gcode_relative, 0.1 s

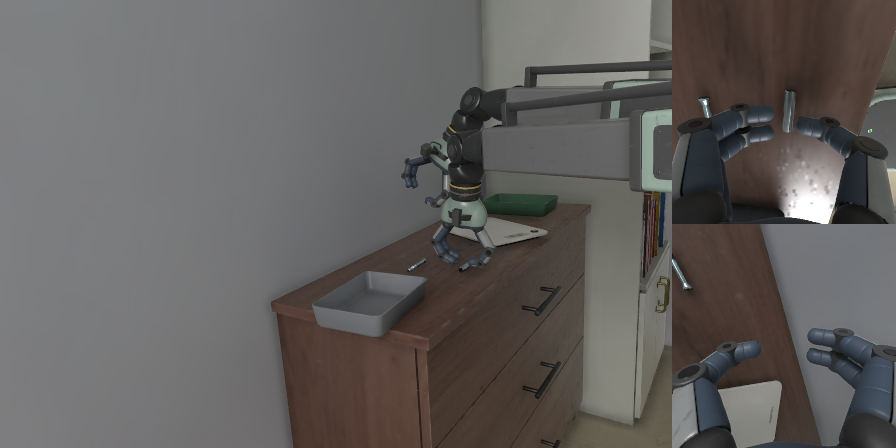R 707 -484 131, 60 0 -80, 75 -37 55, 45, tips 0 -32 130, 12 31 130, -12 31 130. L 574 -350 13, 11 -14 -98, -98 18 -13, 22, tips 0 21 129, 12 -18 130, -12 -18 130. Camera 313 636 348, 47 -85 -22, -88 -46 -9

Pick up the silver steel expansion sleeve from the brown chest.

T1 G91 G1 X0.0 Y0.0 Z0.0 A0.0 B0.0 C0.0 S45.8
T2 G91 G1 X-0.1 Y0.9 Z-2.4 A0.0 B0.0 C0.0 S21.6
